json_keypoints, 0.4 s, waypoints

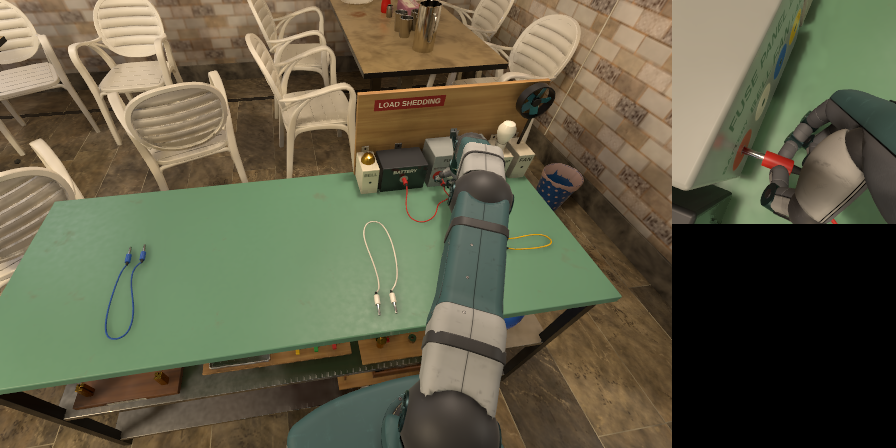R 711 -387 41, 49 39 -78, -17 -83 -52, 2, tips 18 34 106, 19 57 108, 6 45 63. Base. Head -15 49. Camera 16 152 769, 64 -17 -75, -26 -97 0
{"arm": {"points": [652.9, -434.5, 134.4, 713.1, -378.3, 46.5, 709.4, -396.6, 35.0], "thumb": [18.0, 34.2, 106.4], "index": [19.0, 57.1, 108.1], "middle": [6.5, 45.3, 63.1]}, "base": [0.0, 0.0, 0.000], "head": [-0.263, 0.848]}

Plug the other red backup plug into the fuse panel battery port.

{"arm": {"points": [663.5, -435.3, 134.8, 723.3, -380.3, 46.0, 720.0, -397.1, 35.6], "thumb": [19.9, 51.8, 96.6], "index": [22.4, 40.6, 97.1], "middle": [6.5, 45.2, 62.3]}, "base": [0.5, 0.0, -0.001]}
